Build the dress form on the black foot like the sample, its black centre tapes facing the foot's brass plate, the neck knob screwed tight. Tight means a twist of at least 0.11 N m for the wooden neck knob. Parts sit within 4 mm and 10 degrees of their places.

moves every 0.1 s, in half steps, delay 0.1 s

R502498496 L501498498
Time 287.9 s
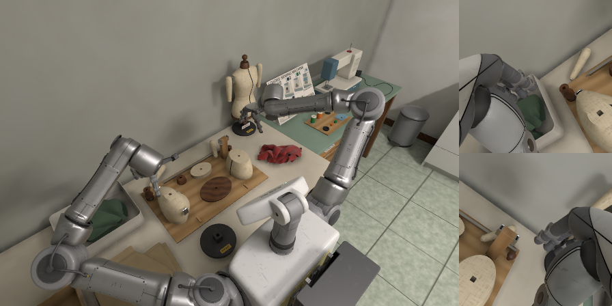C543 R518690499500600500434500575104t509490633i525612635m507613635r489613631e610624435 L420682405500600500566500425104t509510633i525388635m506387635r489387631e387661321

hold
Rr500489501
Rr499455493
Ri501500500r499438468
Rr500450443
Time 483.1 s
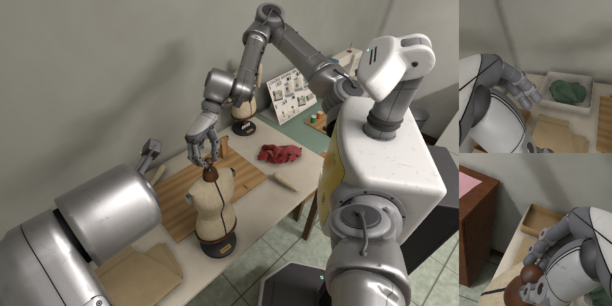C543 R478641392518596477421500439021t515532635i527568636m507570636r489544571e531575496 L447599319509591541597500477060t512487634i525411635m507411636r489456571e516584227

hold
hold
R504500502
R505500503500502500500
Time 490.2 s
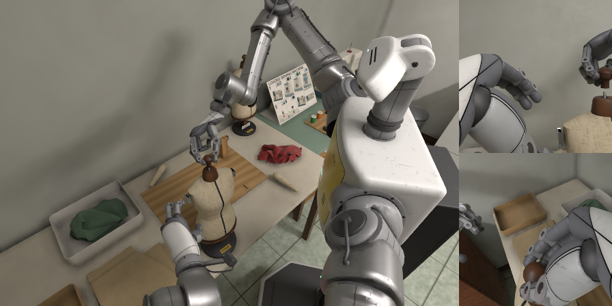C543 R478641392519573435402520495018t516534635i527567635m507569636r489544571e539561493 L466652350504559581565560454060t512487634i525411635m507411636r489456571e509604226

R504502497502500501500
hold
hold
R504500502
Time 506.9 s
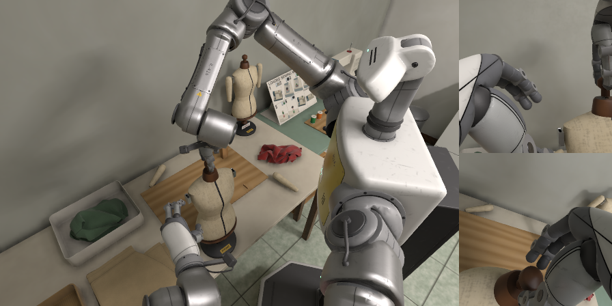C543 R477643392500600500461500592036t514524634i526577635m507577635r489544571e509549439 L466652349504558581565560454060t512487634i525411635m507411636r489456571e509604226

R504498502500386500500
R504498502499392502500
R504498502499430502500
R505498503499472502500
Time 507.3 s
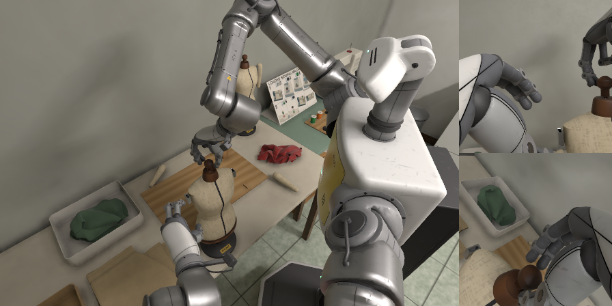C543 R477643392500600500407500536036t514524634i526577635m507577635r489544571e516549457 L466652350504559581565560454060t512487634i525411635m507411636r489456571e509604226

R504498497
hold
hold
hold
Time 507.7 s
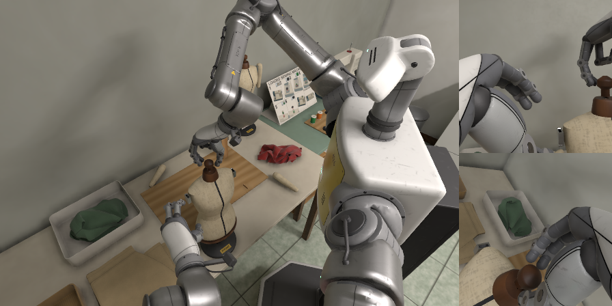C543 R477643392500600500403500524036t514524634i526577635m507577635r489544571e517550461 L466652349504558581565560454060t512487634i525411635m507411636r489456571e510604226

hold
R505500507
hold
hold
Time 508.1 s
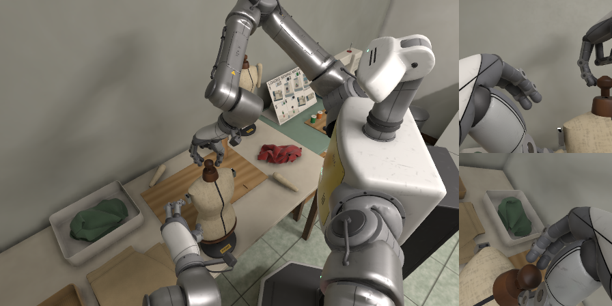C543 R478643393500600500403500525036t514524634i526577635m507577635r489544571e518550461 L466652350504559581565560454060t512487634i525411635m507411636r489456571e509604226

R503498499
hold
Rt502510500i499496501m499495501
hold
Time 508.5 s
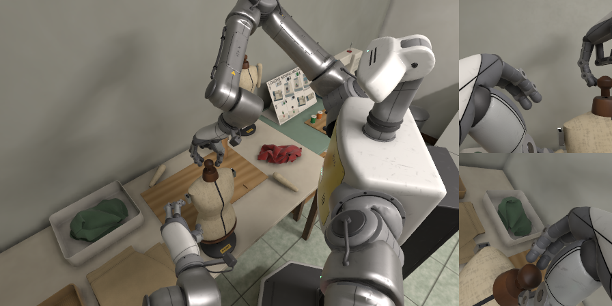C543 R478643392500600500403500525036t514524634i526577635m507577635r489544571e518550461 L466652349504558581565560454060t512487634i525411635m507411636r489456571e509604226

Ri499495500m500494500
Rt501506499i500495499
Rt501508498i500492498m500498499
Rt502511498m499497499
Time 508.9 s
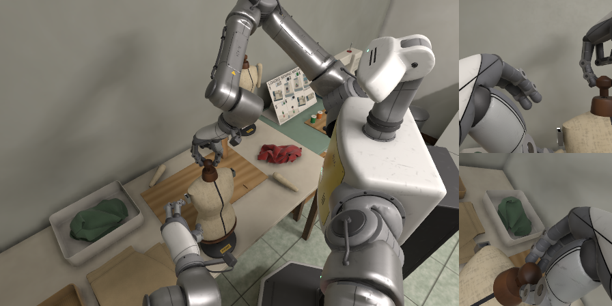C543 R478643392500600500403500525024t515532635i525573636m507571636r489544571e518550461 L466652350504559581565560454060t512487634i525411635m507411636r489456571e509604226

Rt502513497m499496498
Rt502513497m500495498
Rm500495498
Rm501495498
hold
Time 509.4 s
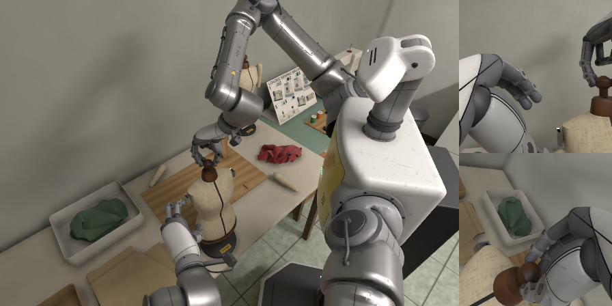C543 R478643392500600500403500525021t516534635i526573636m506570635r489544571e518550461 L466652350504559581565560454060t512487634i525411635m507411636r489456571e509604226

hold
hold
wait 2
R502498501
hold
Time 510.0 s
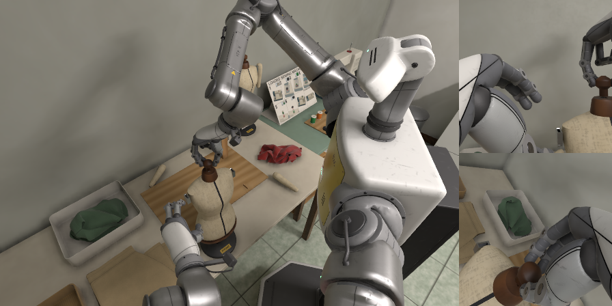C543 R478643392500600500403500525021t516534635i526573636m507570635r489544571e518550461 L466652350504559581565560454060t512487634i525411635m507411636r489456571e509604226

hold
hold
R504498502500542500500e485488453
R504498502500586500500
R504498497500608500500
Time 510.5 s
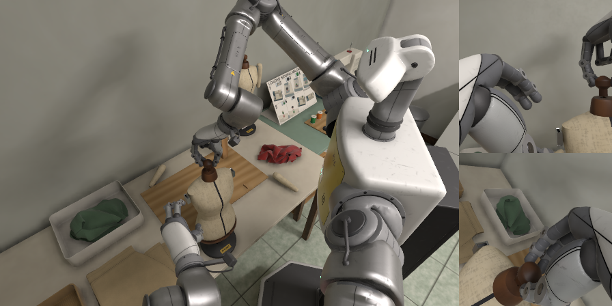C543 R477643393500600500406500534021t516533635i526573636m507570635r489544571e517549458 L466652350504559581565560454060t512487634i525411635m507411636r489456571e509604226

R502498496500608500500e464506412
R502498501502608501500
R503498506502610501500
R503498506500610500500e470528454
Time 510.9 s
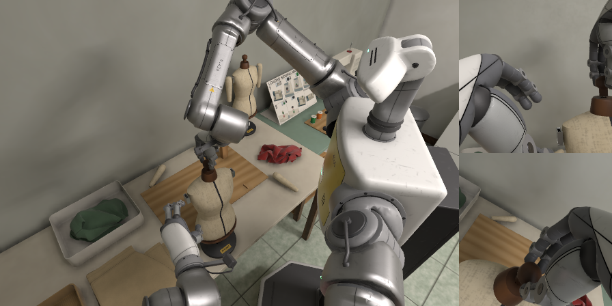C543 R477643392500600500455500589021t516533635i526572636m507570635r489544571e510549440 L466652349504558581565560454060t512487634i525411635m507411636r489456571e509604226

R504498505500610500500
R504498502500608500500
R502500501500608500500
R502500501500608500500e481532510
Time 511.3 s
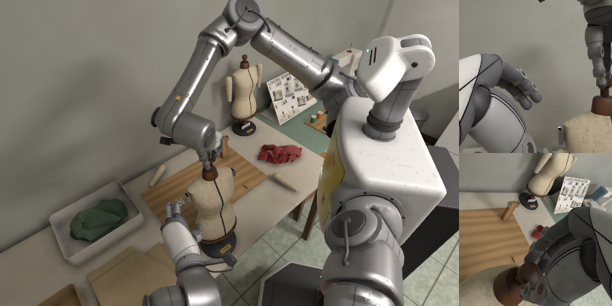C543 R478643392499600500530500595021t516533635i526573636m507569635r489544571e505555434 L466652350504559581565560454060t512487634i525411635m507411636r489456571e509604226

R503498504498608499500
R504498505498610499500
R504498505498608499500e499520547
R504500505500608500500
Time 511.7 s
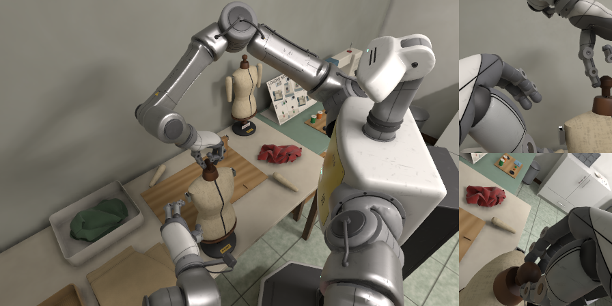C543 R477643392500600501588500548021t516533635i526572636m507569635r489544571e502560439 L466652349504559581565560454060t512487634i525411635m507411636r489456571e509604226

R504498502499610502500
R504498502497610501500e526498573
R503498504497608501500
R504498505497608501500
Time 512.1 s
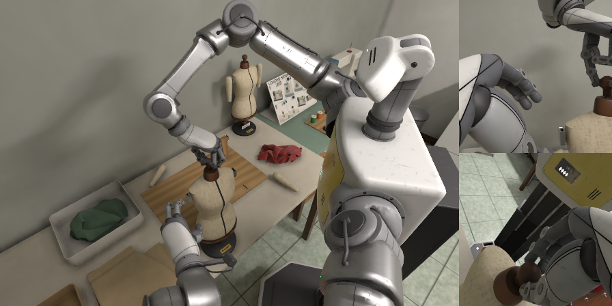C543 R477643392500600501596500474021t516533635i526572636m507569635r489544571e505561452 L466652349504559581565560454060t512487634i525411635m507411636r489456571e509604226

R505498503497610501500
R505498503497610501500
R504498502497608501500e562468557
R504498502499608502500
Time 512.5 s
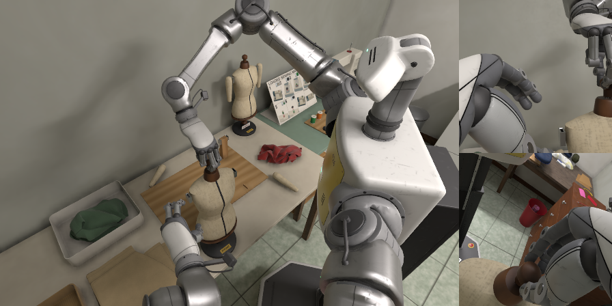C543 R477643392501600501551500414021t516533635i526572636m507569635r489544571e516557467 L466652350504559581565560454060t512487634i525411635m507411636r489456571e510604226

R504498502499610502500
R504498500499610502500
R504498500499608502500
R504498502499608502500
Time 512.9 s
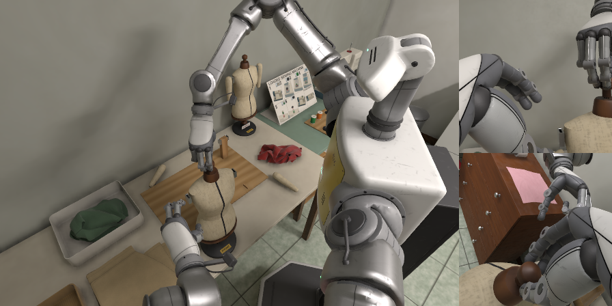C543 R477643392501600500476501403021t516533635i526572636m507569635r489544571e529547472 L466652350504558581565560454060t512487634i525411635m507411636r489456571e510604225

R504498502501608503500
R504498500501608503500
R504498500501602503500
R505498503504566502500
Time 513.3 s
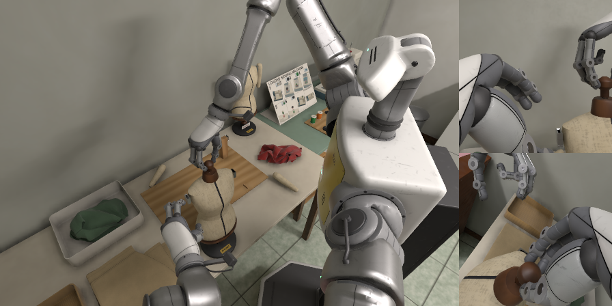C543 R477643392501600499416500446021t516533635i526572636m507569635r489544571e536531457 L466652350504559581565560454060t512487634i525411635m507411636r489456571e509604226

R504498505504528502500
hold
hold
hold
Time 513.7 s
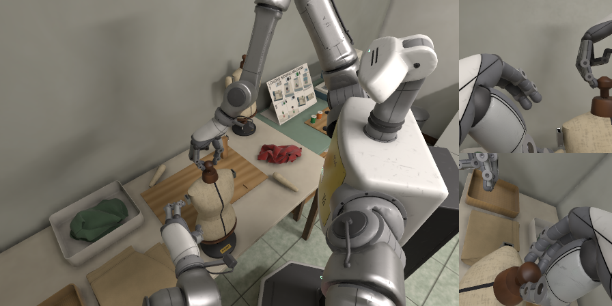C543 R478643392500600499404500473021t516533635i526572636m507569635r489544571e538526445 L466652349504558581565560454060t512487634i525411635m507411636r489456571e509604226

hold
hold
R504496497
hold
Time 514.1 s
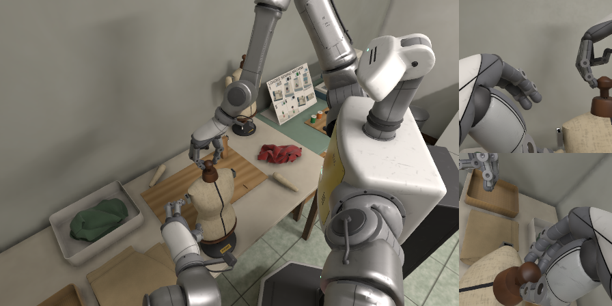C543 R478643392500600500404500473021t516533635i526572636m507569635r489544571e538525445 L466652350504559581565560454060t512487634i525411635m507411636r489456571e509604226

hold
hold
hold
hold
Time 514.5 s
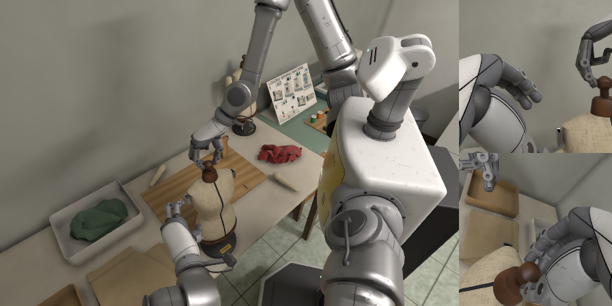C543 R477643392500600500404500473021t516533635i526572636m507569635r489544571e538525445 L466652350504559581565560454060t512487634i525411635m507411636r489456571e509604226

R504498500
R504498500500496500500t500501499i499497499m500500501
R504498502500492500500t500499500i500499500m500499500
R504500502500466500500i500501500m500501500
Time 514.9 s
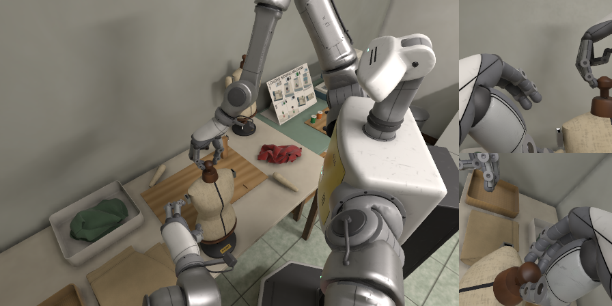C543 R478643392500600500404500472022t516533635i526572636m507569635r489544571e538525445 L466652349504558581565560454060t512487634i525411635m507411636r489456571e509604226

R504500502500426500500
R503500504498398499500t500501500i500502500m500502500
R500500509498388499500t500499500i500502500m500502500
R501500507498384499500t499495500i500505500m500505500
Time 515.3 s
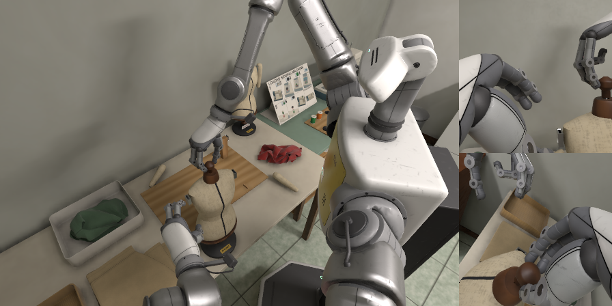C543 R478643391500600500425500434025t515531635i526574636m507571635r489544571e536534461 L466652349504559581565560454060t512487634i525411635m507411636r489456571e509604226

R503498504498384499500t499493499i500505500m500507500
R504498500498384499500i499502500
R504498500498384499500i499499499m500502500
R504500500499384497500m500499500
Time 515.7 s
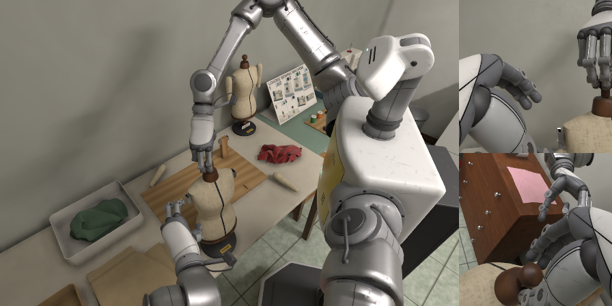C543 R478643392500600500497500400037t514525634i526579636m507578635r489544571e526549472 L466652350504559581565560454060t512487634i525411635m507411636r489456571e510604226

R504500502501384498500i500499500
R502500501501386498500e428536427
R504500502501386498500i500499500
R504498500501384498500
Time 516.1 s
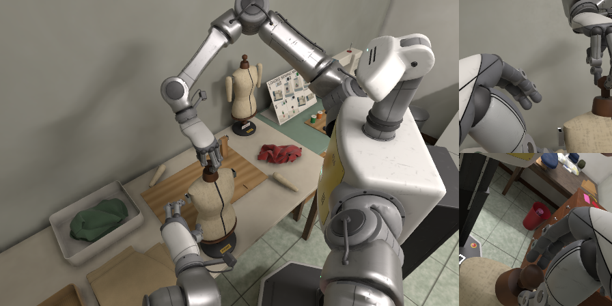C543 R477643392499600500571500429036t514524634i525577635m507577635r489544571e512558463 L466652350504559581565560454060t512487634i525411635m507411636r489456571e510604226

R504498500501384498500e453518411
R504498500503384499500
R506498501503384499500
R506498501502384501500e486494426
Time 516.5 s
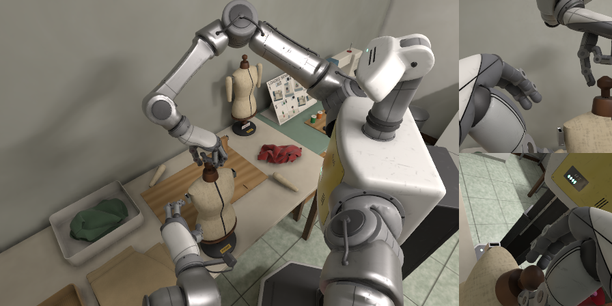C543 R477643392500600499600500503036t514524634i525576635m507577635r489544571e503561447 L466652349504559581565560454060t512487634i525411635m507411636r489456571e510604225

R504498500502384501500
R504498500502384501500
R504498502502386501500e509474464
R504498502502386501500
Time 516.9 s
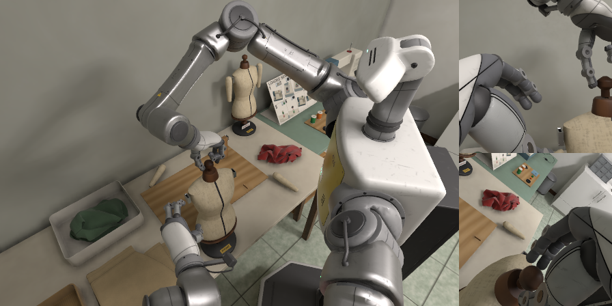C543 R478643392500600499566501575036t514524634i525576635m507577635r489544571e503558436 L466652349504559581565560454060t512487634i525411635m507411636r489456571e509604226

R505498503502384501500
R505498503502384501500
R504498502502384501500e528470529
R504498502501384503500
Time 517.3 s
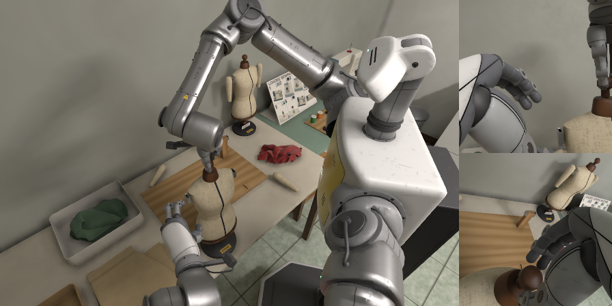C543 R478643392500600499491501600036t514524634i525576635m507577635r489544571e507552437 L466652349504558581565560454060t512487634i525411635m507411636r489456571e509604226

R504498500499386502500
R505496503499386502500e533494585
R505498503500386500500
R505498503500410500500
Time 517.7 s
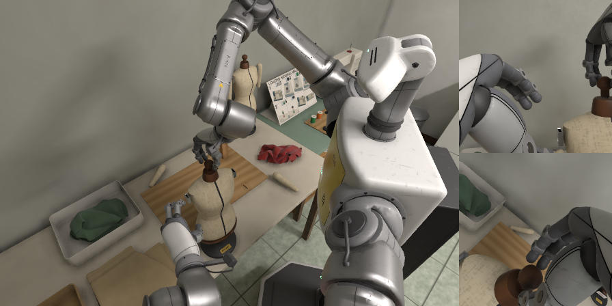C543 R477643392500600500421500561036t514524634i525576635m507577635r489544571e513548449 L466652349504558581565560454060t512487634i525411635m507411636r489456571e509604226

R504498502499454502500
R502498501499486502500
hold
hold
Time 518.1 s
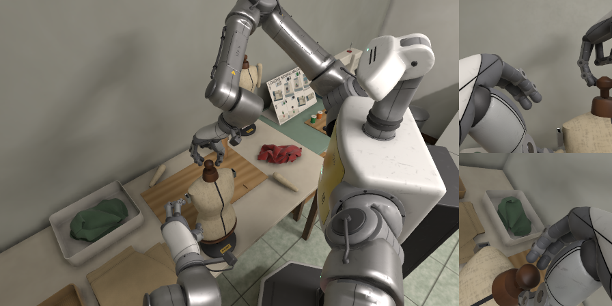C543 R478643392500600500403500524036t514524634i525576635m507577635r489544571e517550460 L466652350504559581565560454060t512487634i525411635m507411636r489456571e509604226

Rt502510501i500496501m499495501
hold
Rt501508500i500495500m500494500
Rt501507499i499496499
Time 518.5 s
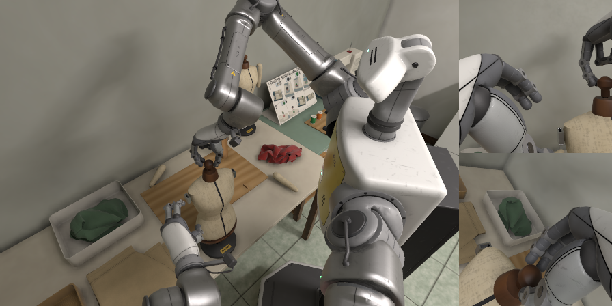C543 R478643392500600500403500524026t515531635i525574636m506573636r489544571e517550461 L466652349504559581565560454060t512487634i525411635m507411636r489456571e509604226

Rt501507498i499493498m500497499
Ri499492498m500496498
Rm500495498
Rt501508498m500494498
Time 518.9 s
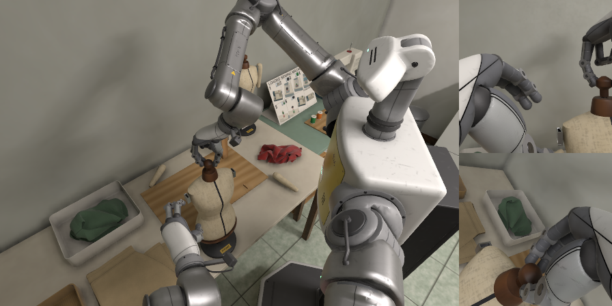C543 R478643392500600500403500525023t515532635i525571636m507571636r489544571e517550461 L466652350504559581565560454060t512487634i525411635m507411636r489456571e509604226

Rt502510498i498493499
Rt502512498
hold
hold
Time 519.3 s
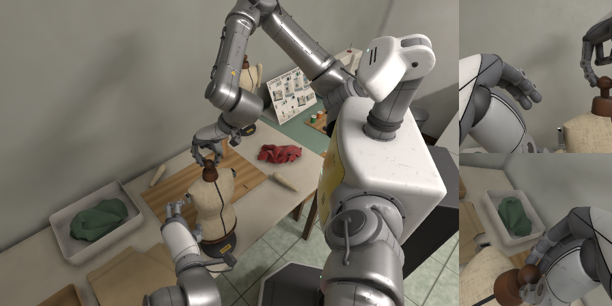C543 R478643392500600500403500525022t515532635i524571636m507569635r489544571e517550461 L466652350504559581565560454060t512487634i525411635m507411636r489456571e509604226

hold
hold
R504500502
R503502504
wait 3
R504502502500542500500e482492454
R504502502498586499500
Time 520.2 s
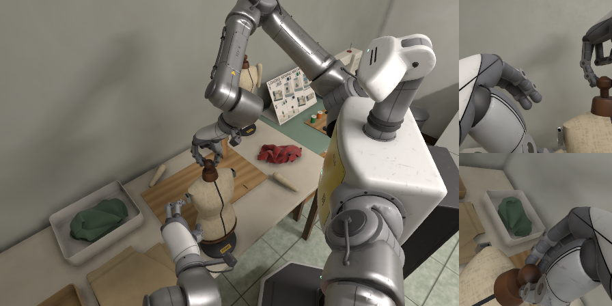C543 R477643392500600500403500525022t515532635i524571636m507569635r489544571e517550461 L466652350504559581565560454060t512487634i525411635m507411636r489456571e509604226

R503502499500608500500
R501502498502608501500e463506409
R502502501503610499500
R503502504500610500500
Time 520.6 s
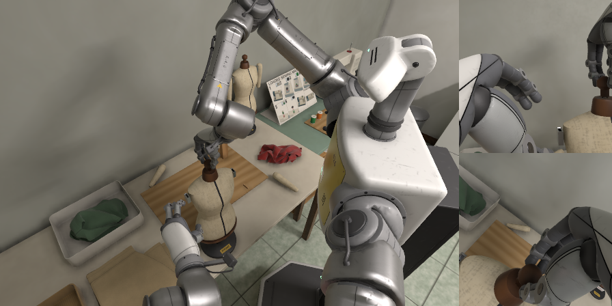C543 R477643392499600499439500579022t515532635i524571636m507569635r489544571e511549444 L466652349504558581565560454060t512487634i525411635m507411636r489456571e509604226

R503502506500610500500e470528454
R503502506500608500500
R503500504501610498500
R502502501501608498500
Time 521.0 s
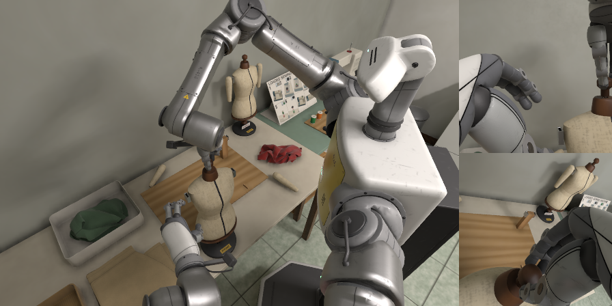C543 R478643392499600500511500599022t515532635i524571636m507569635r489544571e506553435 L466652350504559581565560454060t512487634i525411635m507411636r489456571e509604226

R502502501500610500500e479534509
R504500502500610500500
R504502505500610500500
R504502505498608499500e499522547
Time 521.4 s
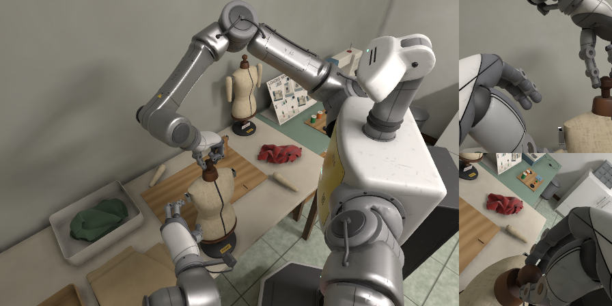C543 R477643392500600501577500564022t515532635i524571636m507569635r489544571e502559437 L466652349504559581565560454060t512487634i525411635m507411636r489456571e509604226

R503500504497610501500
R503500504500610500500
R503500504498610499500
R503500504498610499500e534494576
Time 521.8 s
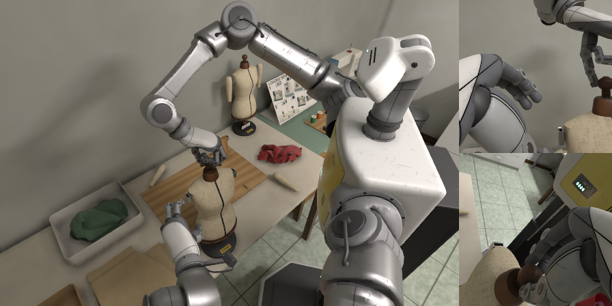C543 R477643392500600501600500493022t515532635i524571636m507569635r489544571e504562449 L466652350504559581565560454060t512487634i525411635m507411636r489456571e509604226

R503500504497610501500
R505500503499610502500
R505500503497610501500
R503500504497608501500e561470559
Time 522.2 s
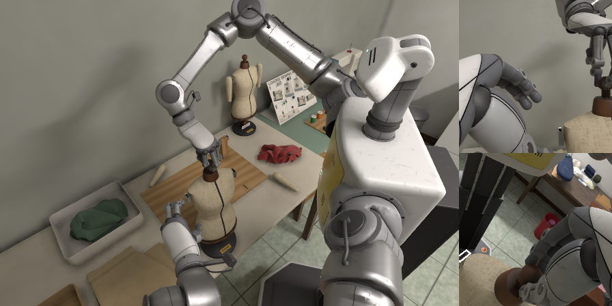C543 R477643392500600501566501425022t515532635i524571636m507569635r489544571e513558464 L466652350504558581565560454060t512487634i525411635m507411636r489456571e510604225

R503500504497610501500
R504500502499610502500
R504500502499610502500
R504500502499610502500
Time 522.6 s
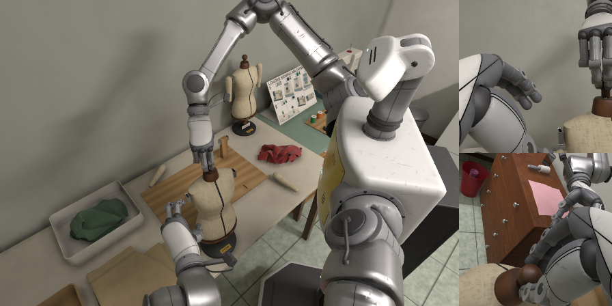C543 R477643392501600501496501400022t515532635i524571636m507569635r489544571e526550473 L466652350504558581565560454060t512487634i525411635m507411636r489456571e510604226

R504500500497608501500
R504500500499608502500
R502500501500610500500
R502500501502604501500e517432373
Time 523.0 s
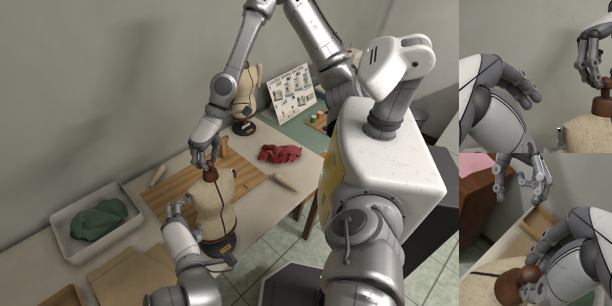C543 R478643392501600499428500430022t515532635i524571636m507569635r489544571e535535463 L466652350504559581565560454060t512487634i525411635m507411636r489456571e509604226

R503500504504568502500
hold
hold
hold
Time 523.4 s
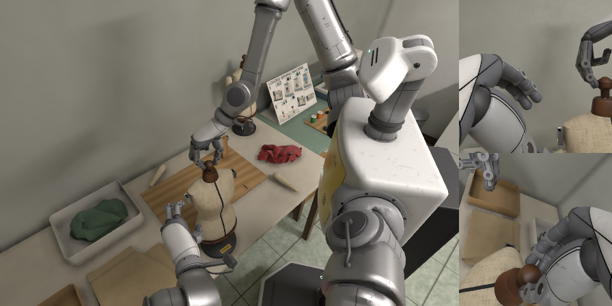C543 R478643392501600500404501473022t515532635i524571636m507569635r489544571e538526446 L466652349504558581565560454060t512487634i525411635m507411636r489456571e509604226

hold
hold
hold
R504500500499494502500t500501499i500499499m500501500
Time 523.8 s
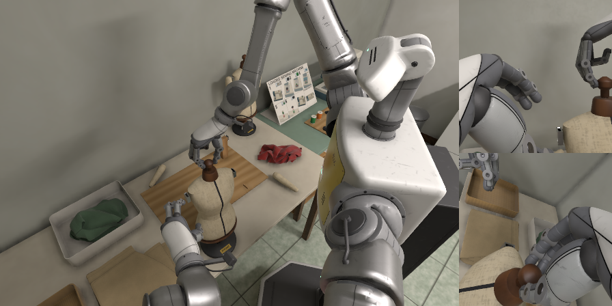C543 R477643393500600500404500473022t515532635i524571636m507569635r489544571e538526445 L466652350504559581565560454060t512487634i525411635m507411636r489456571e509604226

R504502502499482502500t500501500i500500501m500499500
R501502503498446499500t500499500i500501500m500501500
R501500503498410499500
R502500505500390500500i500501500m500501500
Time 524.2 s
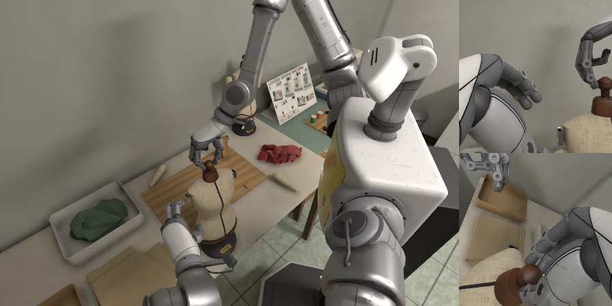C543 R478643392500600500410500457025t515530635i524572637m507570635r489544571e537529453 L466652349504558581565560454060t512487634i525411635m507411636r489456571e509604226

R503500506500386500500t500499500i500501500m500502500
R503498504498384499500t499496500i500504500m500505500
R503498499498384499500t499493499i500506499m500508500e440582538
R502498501498384499500t499495499i501505499m500505500
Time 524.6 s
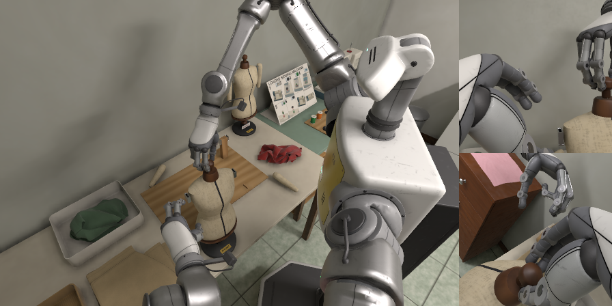C543 R477643392500600501467501406029t515528635i524574636m507573635r489544571e530544470 L466652350504559581565560454060t512487634i525411635m507411636r489456571e509604226

R504500502498386499500t500498499i501501499
R504498502499384497500t500501500m500499500
R504498502501384498500t500501500e426538432
R503498499501384498500i500499500
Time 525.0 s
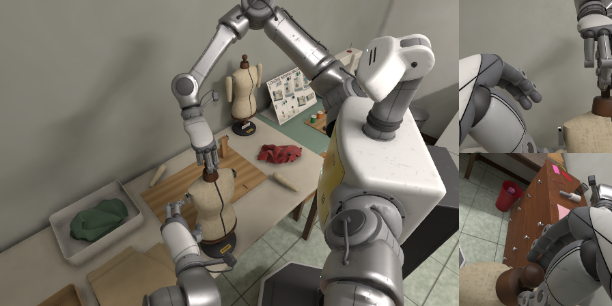C543 R477644393500600500546500411038t514524634i525578635m507578635r489544571e517556469 L466652350504559581565560454060t512487634i525411635m507411636r489456571e510604225

R504498497501386498500
R505498498501384498500e449520410
R504498500502384501500
R504498500502384501500
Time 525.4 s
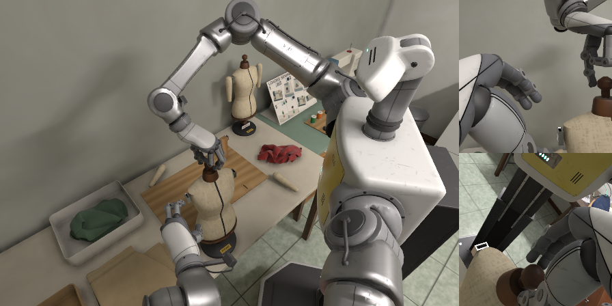C543 R477644392500600499596500473036t514524635i525577635m507577635r489544571e506561453 L466652349504559581565560454060t512487634i525411635m507411636r489456571e510604225

R504498500503386499500e481498423
R504498500503386499500
R504498500502384501500
R504498500502384501500e508474456
